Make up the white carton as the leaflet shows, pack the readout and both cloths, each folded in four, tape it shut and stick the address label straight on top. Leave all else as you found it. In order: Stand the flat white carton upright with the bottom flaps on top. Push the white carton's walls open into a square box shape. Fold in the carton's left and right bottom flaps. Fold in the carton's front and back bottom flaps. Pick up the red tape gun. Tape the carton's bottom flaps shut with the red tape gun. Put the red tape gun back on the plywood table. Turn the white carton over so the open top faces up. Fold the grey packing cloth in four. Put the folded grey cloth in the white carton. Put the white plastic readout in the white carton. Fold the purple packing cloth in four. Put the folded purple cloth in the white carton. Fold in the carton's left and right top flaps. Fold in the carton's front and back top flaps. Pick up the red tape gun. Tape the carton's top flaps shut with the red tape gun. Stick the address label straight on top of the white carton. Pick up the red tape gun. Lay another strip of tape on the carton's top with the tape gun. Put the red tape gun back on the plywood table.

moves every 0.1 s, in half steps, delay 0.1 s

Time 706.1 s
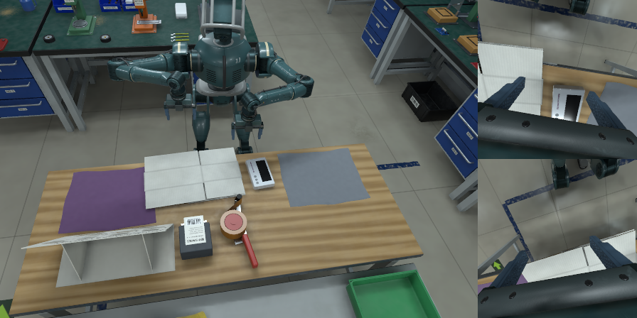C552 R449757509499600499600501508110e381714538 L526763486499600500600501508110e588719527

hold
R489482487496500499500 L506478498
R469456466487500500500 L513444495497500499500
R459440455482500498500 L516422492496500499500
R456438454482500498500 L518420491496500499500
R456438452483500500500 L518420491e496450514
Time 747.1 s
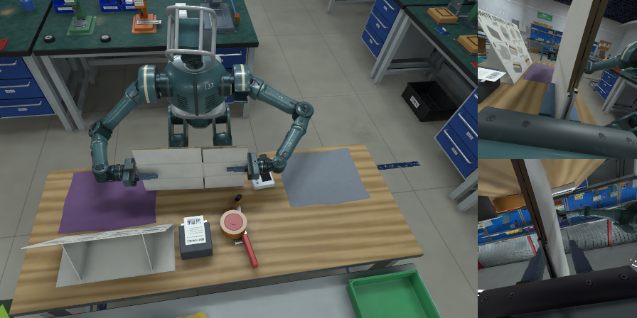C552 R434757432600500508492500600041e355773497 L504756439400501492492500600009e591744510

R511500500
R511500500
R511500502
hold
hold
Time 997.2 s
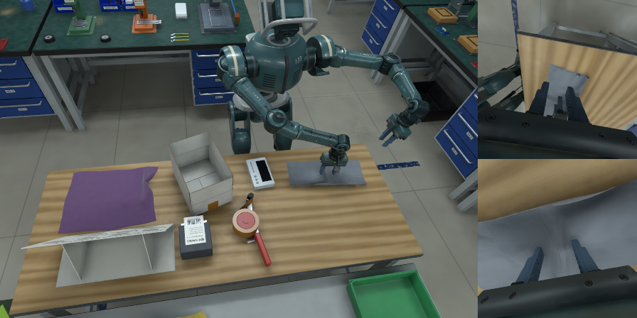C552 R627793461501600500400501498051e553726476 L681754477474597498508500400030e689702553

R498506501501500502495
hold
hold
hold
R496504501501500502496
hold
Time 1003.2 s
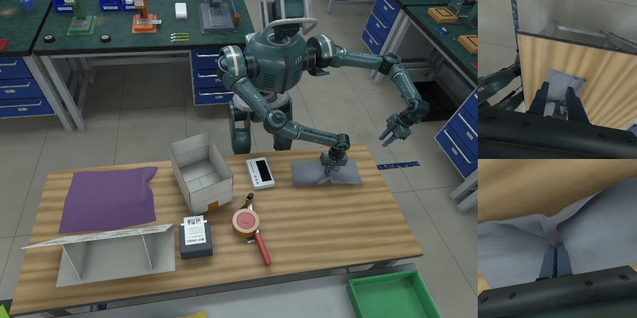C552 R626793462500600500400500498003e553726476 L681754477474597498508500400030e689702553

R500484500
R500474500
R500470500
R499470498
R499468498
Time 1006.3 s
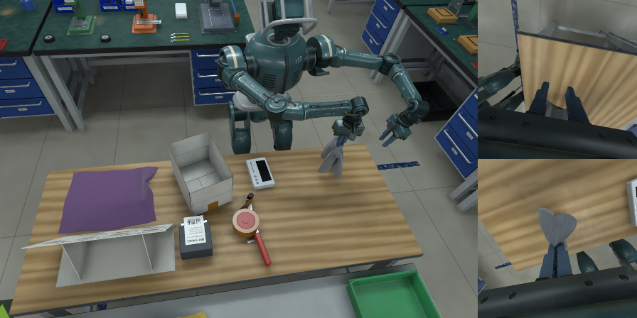C552 R625741461501600500400501498003e550700468 L681754477474597498508500400030e689702553

hold
hold
hold
hold
hold
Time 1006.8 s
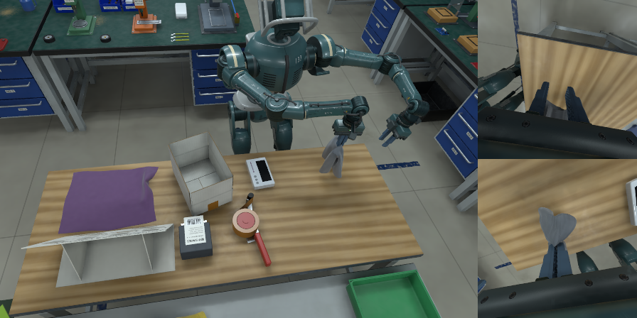C552 R625741461500600500400500498003e550699468 L681754477474597498508500400030e689702553

hold
hold
hold
hold
hold
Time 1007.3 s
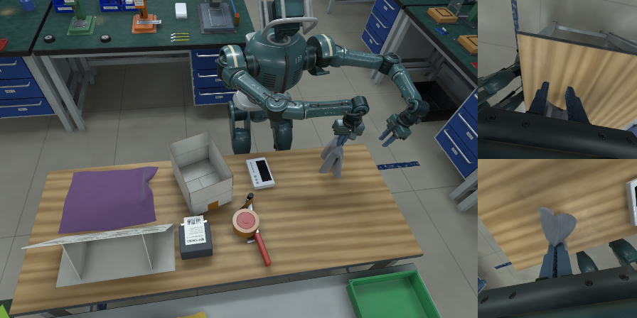C552 R625741461500600500400500498003e550699468 L681754477474597498508500400030e689702553

hold
hold
hold
hold
hold
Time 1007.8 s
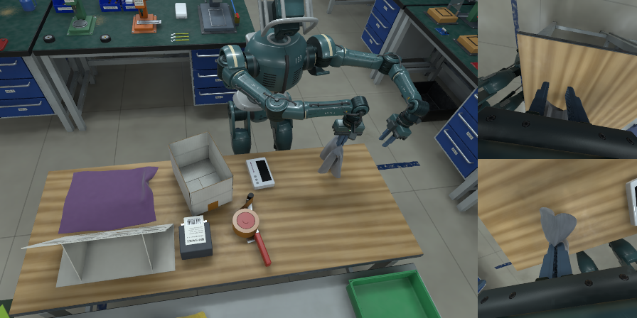C552 R625741461500600500400500498003e550699468 L681754477474597498508500400030e689702553

hold
hold
hold
hold
hold
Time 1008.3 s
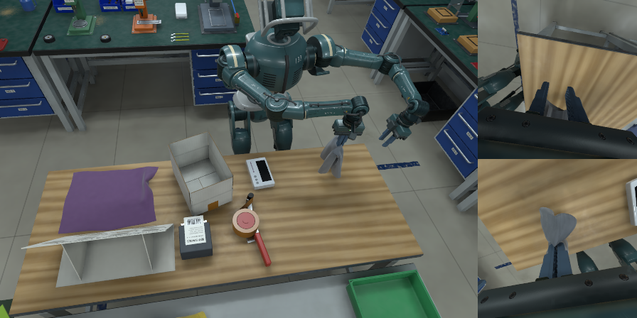C552 R625741461500600500400500498003e550699468 L681754477474597498508500400030e689702553

R478484497498508494500
R453468493496516489500
R444462490497518486500
R446462491497516486500
R446462491497516486500
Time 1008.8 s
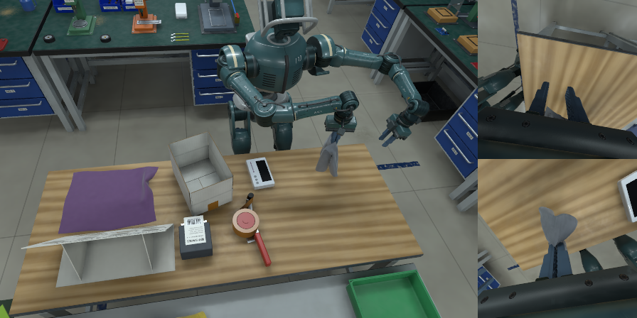C552 R615734460509600497401509509003e539699461 L681754477474597498508500400030e689702553

R446462491497518486500
R446462491497518486500
R446462491498516488500
R446462491498516488500e438490486
R446462491497516486500e437492488
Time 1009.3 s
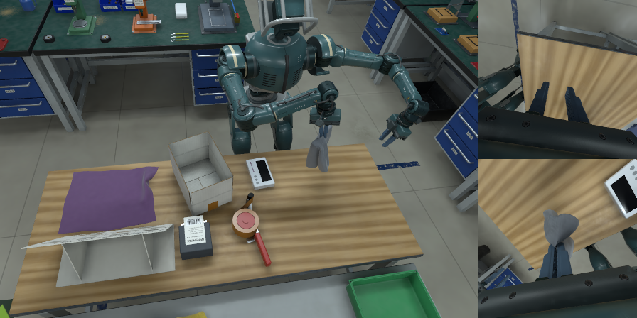C552 R600723457521597492406523524003e521699454 L681754477474597498508500400030e689702553

R445462489497518486500e433488492
R445462489497518486500e428474495
R448462491497516486500e428470500
R445462489498516488500e433484502
R440468485497518491500
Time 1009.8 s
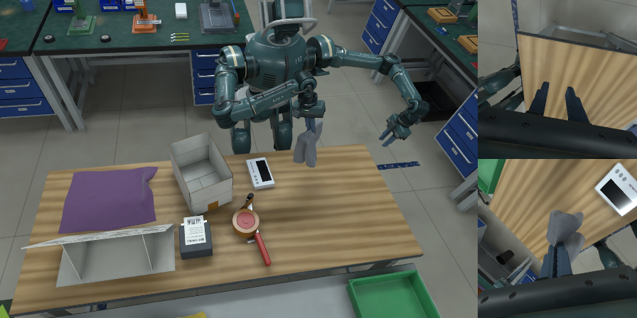C552 R585713455533593485415536537003e501694452 L681754477474597498508500400030e689703553

R434478481498520494500
R431482480497520497500
R431482478497520497500
R433482479497518497500
R431482480497518497500
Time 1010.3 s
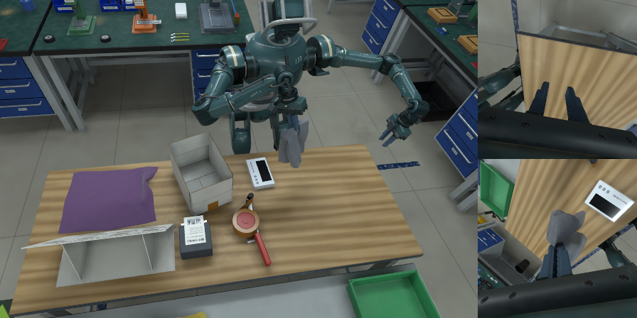C552 R567707449534591476425542551003e484693454 L681754477474597498508500400030e689702553

R431482480497520497500
R431480478497520497500
R431480478497520497500
R431482480497520497500
R431482480497520497500
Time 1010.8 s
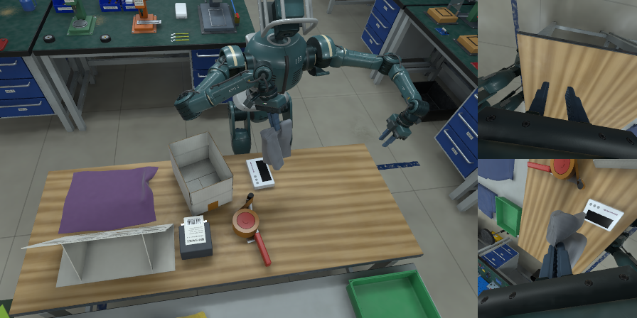C552 R547701443532589467437546563003e468693460 L681754477474597498508500400030e689702553

R431480480497518497500
R431480480497518497500
R431482480497518497500e453498536
R433490485499514498500e453496540
R437496490500510500500e456502539
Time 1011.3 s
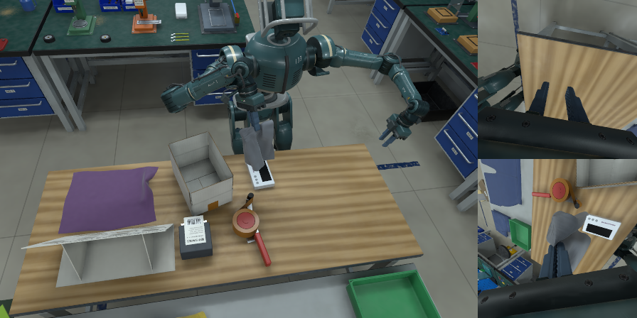C552 R528696438529586459451550571003e454694469 L681754477474597498508500400030e689702553

R437498490500508500500
R440498491500506500500
R440498491500506500500
R440498491500508500500
R438500492500508500500
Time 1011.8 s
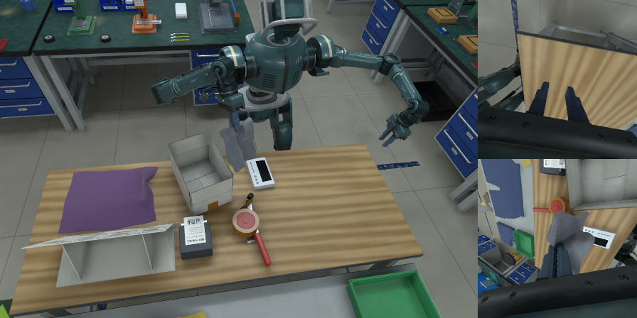C552 R511696435526586457456550574003e443695480 L681754477474597498508500400030e689703553

R438500492501506502500
R440498493501506502500
R440498491500506500500
R440498491500506500500
R438498492500508500500
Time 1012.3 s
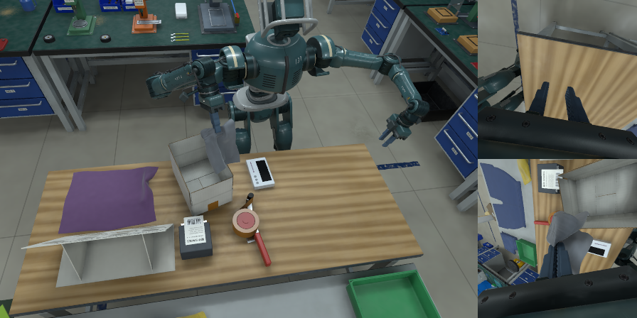C552 R494695433523587456460550577003e435697490 L681754477474597498508500400030e689703553

R440498491500508500500
R442498493500506500500
R465500496500504500500
hold
hold
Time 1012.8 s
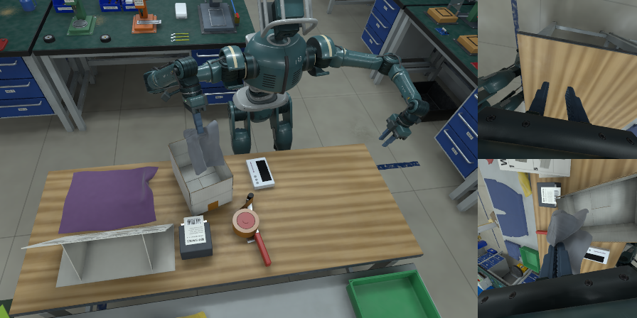C552 R481695431521586454464550579003e431697498 L681754477474597498508500400030e689703553

hold
hold
hold
hold
hold
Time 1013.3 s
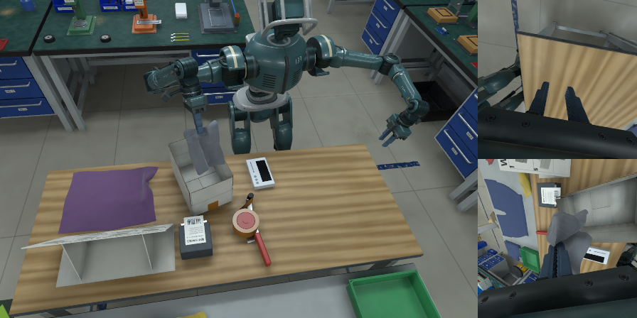C552 R481695431521587454464550579003e431697498 L681754477474597498508500400030e689703553

hold
hold
hold
hold
hold
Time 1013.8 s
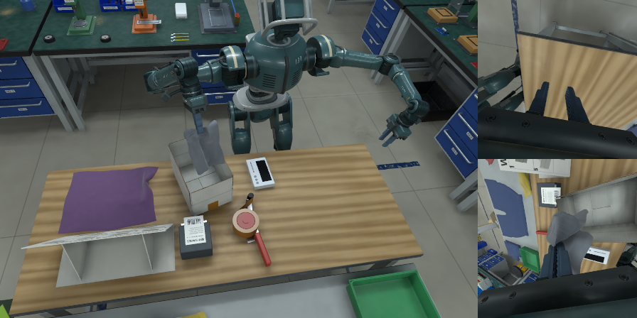C552 R481695431521587454464550579003e431697498 L681754477474597498508500400030e689703553

hold
hold
hold
hold
hold
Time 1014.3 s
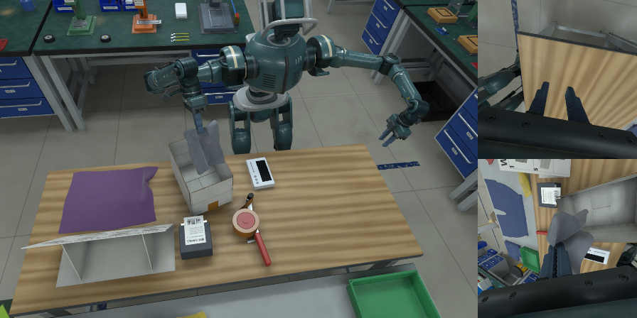C552 R481695431521587454464550579003e431697498 L681754477474597498508500400030e689703553

hold
hold
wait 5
R506516494502500499500
R514534485504498501500
R517540481505498502500
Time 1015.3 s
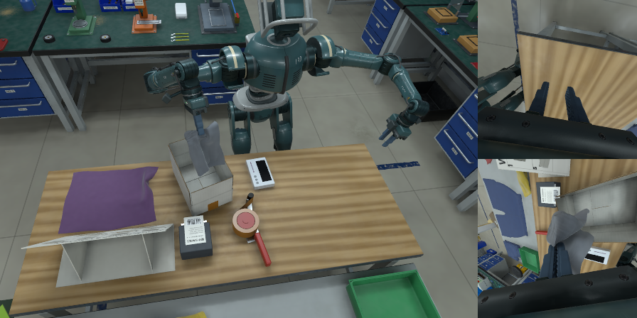C552 R482698430521587455464549579003e431697498 L681754477474597498508500400030e689703553

R517540483503498503500
R517540483503498501500
R516540484504498501500
R515538482505500502500
R515538482503500503500
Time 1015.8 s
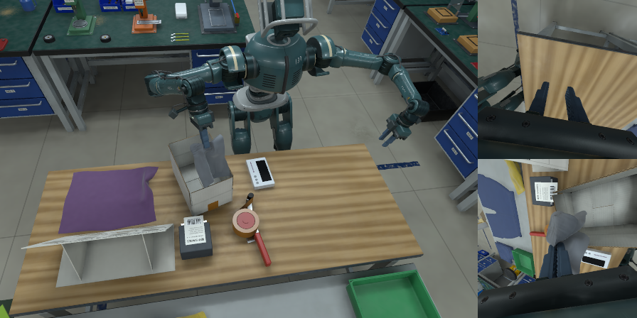C552 R486709425520589460462545581003e432699496 L681754477474597498508500400030e689703553

R511544488503498501500
R506548492505498502500
R504548492505500502500
R504548492505500502500
R504550494505500502500
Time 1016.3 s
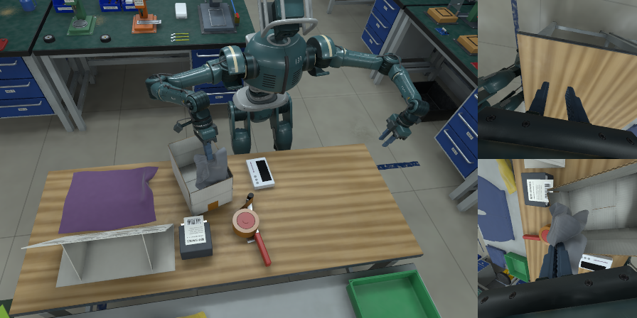C552 R489721421518591463460541582003e433700494 L681754477474597498508500400030e689703553

R504548492
R504548492505500502500
R504548492
R504548492505500502500
R502546495505502502500
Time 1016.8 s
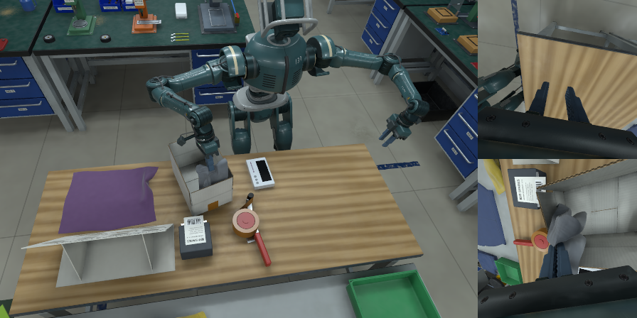C552 R490735419516593467459536584003e434702493 L681754477474597498508500400030e689703553

R501528497
hold
hold
hold
hold
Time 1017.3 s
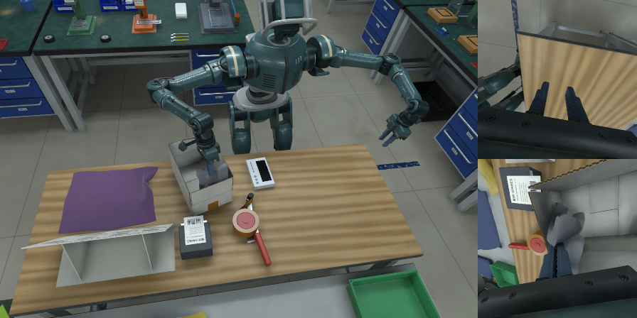C552 R490740419515594469460535585003e434704492 L681754477474597498508500400030e689703553

hold
hold
hold
hold
hold
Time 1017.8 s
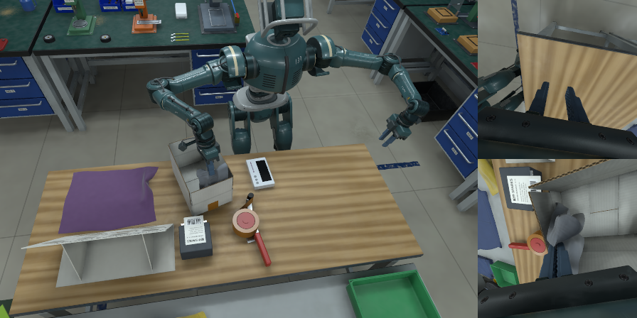C552 R490740418515594469460535585003e434704492 L681754477474597498508500400030e689703553

hold
hold
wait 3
R501510497503500501500e501496496
R500520494505500502500
R500524494505500502500
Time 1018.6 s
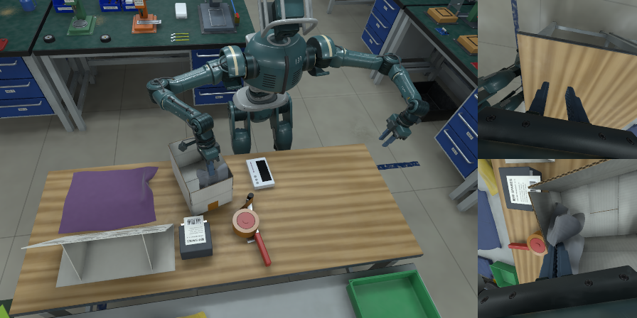C552 R490741418515594470460534585003e435703492 L681754477474597498508500400030e689703553

R499526496505500502500
R499524496505500502500
R499522496505500502500
R499522503505500502500
R497522510505500502500
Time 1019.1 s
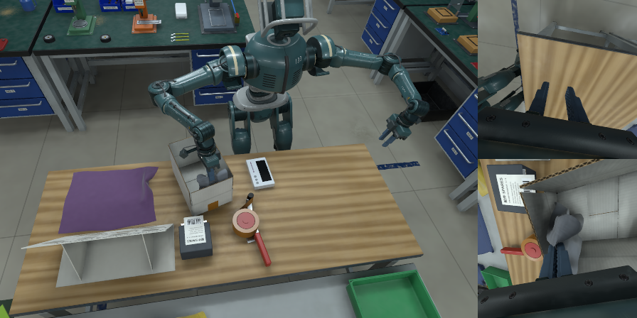C552 R490748417513596474459529586003e436705489 L681754477474597498508500400030e689702553

R496520512505500502500
R496520512505500502500
R496520512
R496520512503500503500
R495520515505500502500
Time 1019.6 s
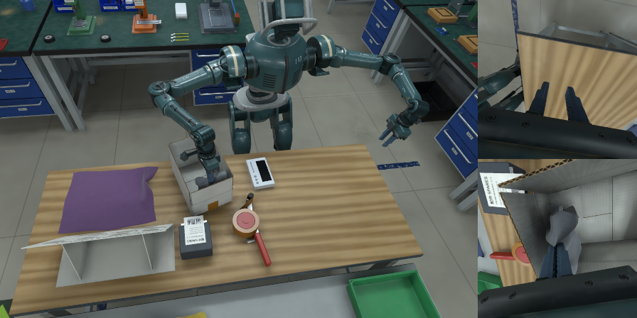C552 R489754420511597478458524587003e436705490 L681754477474597498508500400030e689702553

R493522517505500502500
R492522520504500505500
R492522520504500505500
R492522520504500505500
R492522520504500505500
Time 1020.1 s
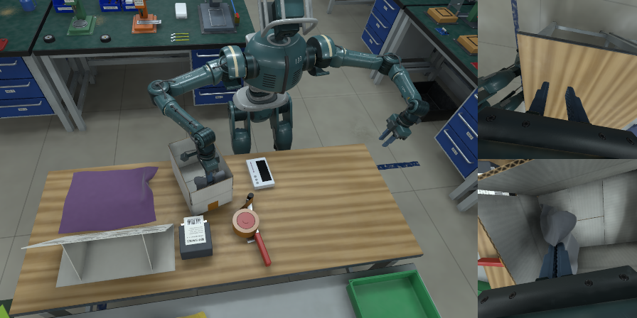C552 R487760424507598482457519588003e435706492 L681754477474597498508500400030e689702553

R490522520504500505500
R493522522504500505500
R492522520504500505500
R492522520504500505500
R492522520504500505500
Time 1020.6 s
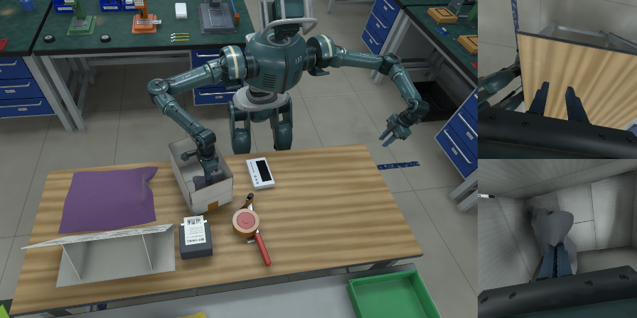C552 R485766430502599486456514589003e434706494 L681754477474597498508500400030e689702553

R492520520504500505500
R492520520504500505500
R493522522
R493522522503500503500
R490520520504502505500
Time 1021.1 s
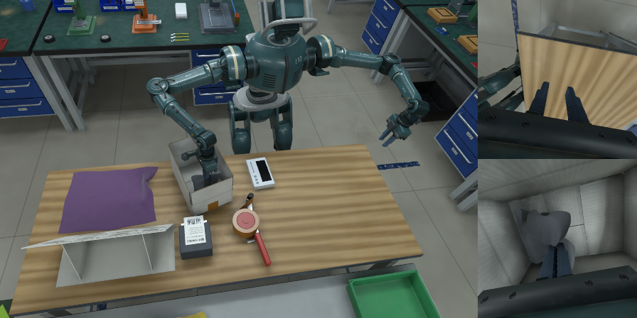C552 R483772435498599489456509589003e433706496 L681754477474597498508500400030e689702553

R490520520504502505500
R492520520502500506500
R492522520502500506500
R492522520503500503500
R492520520503500501500
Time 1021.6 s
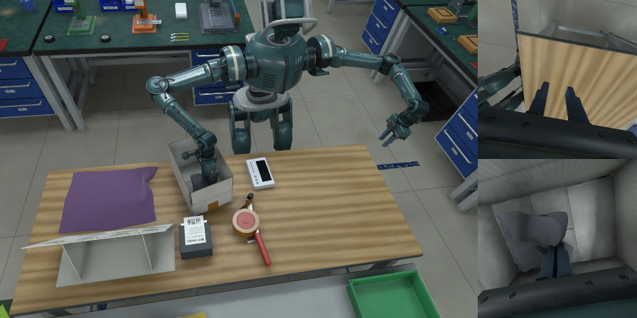C552 R480778441493599491456505590003e432706497 L681754477474597498508500400030e689702553

R492518520503500501500
R492516520503500503500
R491516518
R490518519503500501500
R490518519504500501500
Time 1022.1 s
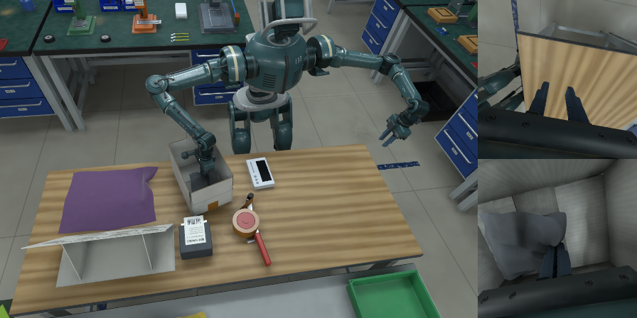C552 R478783446491599494456502590003e431705499 L681754477474597498508500400030e689702553

R495514515
R495510510
R495508510
R495508510
hold
